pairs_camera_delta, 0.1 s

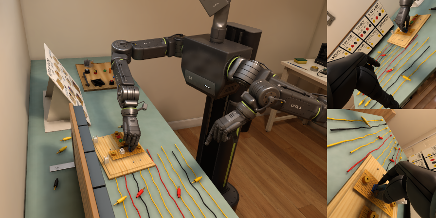R -125 144 1043, -24 90 36, 42 43 -80, 5, tips 12 28 104, 13 52 105, 6 38 52, -9 36 47, -18 35 43. L 186 105 873, -8 87 48, 97 -4 24, 60, tips 13 11 103, 13 -88 104, 5 -36 62, -9 -33 56, -18 -33 51. Base. Camera 679, 8 -87 -48

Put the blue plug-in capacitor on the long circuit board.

R: position x=+0 y=+0 z=+0 grip=+1 thumb thumb_x=+0 thumb_y=-2 thumb_z=+0 index index_x=+0 index_y=+1 index_z=+0 middle middle_x=+0 middle_y=+0 middle_z=+0 ring ring_x=+0 ring_y=-1 ring_z=+0 little little_x=+0 little_y=+0 little_z=+0 | L: position x=+0 y=+0 z=+0 rotation rx=-0.1 ry=+0.0 rz=+0.0 grip=+1 thumb thumb_x=+1 thumb_y=-1 thumb_z=+0 index index_x=+0 index_y=-1 index_z=+0 middle middle_x=+0 middle_y=+0 middle_z=+1 ring ring_x=+0 ring_y=+0 ring_z=+0 little little_x=+0 little_y=+0 little_z=+0 | base forward=+0 left=+0 turn_left=+0.0
